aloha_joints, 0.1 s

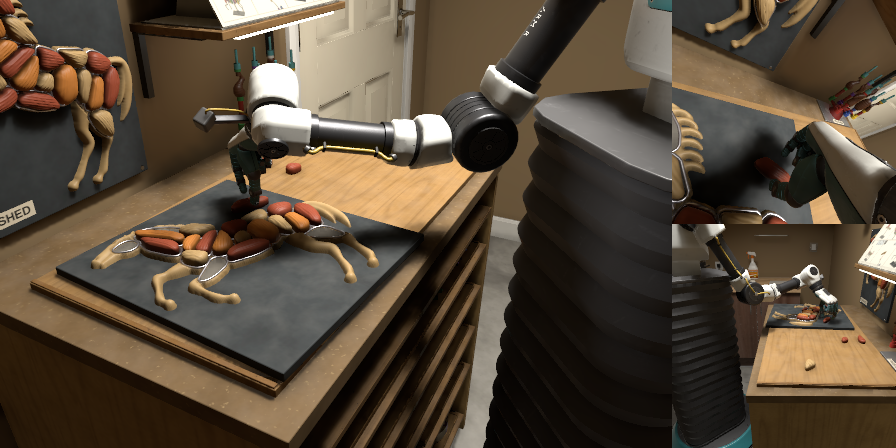R joints 22 9 79 -27 -87 69, 500 -393 56, 0 0 -100, 30 -95 0, 22, tips 15 21 124, 15 73 125, 6 43 75, -10 40 66, -22 39 59. Torso joints 443. Base. Camera 526 513 471, -17 -86 -47, -98 20 -1
[0.376, 0.151, 1.373, -0.469, -1.514, 1.200, 0.23, 0.015, 0.021, 0.124, 0.015, 0.073, 0.125, 0.006, 0.043, 0.075, -0.010, 0.040, 0.066, -0.022, 0.039, 0.059, 0.443, 0.000, 0.000, 0.000]

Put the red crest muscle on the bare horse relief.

[0.368, 0.149, 1.338, -0.466, -1.473, 1.210, 0.23, 0.015, 0.021, 0.124, 0.015, 0.073, 0.125, 0.006, 0.043, 0.075, -0.010, 0.041, 0.066, -0.021, 0.039, 0.060, 0.443, 0.000, 0.000, 0.000]
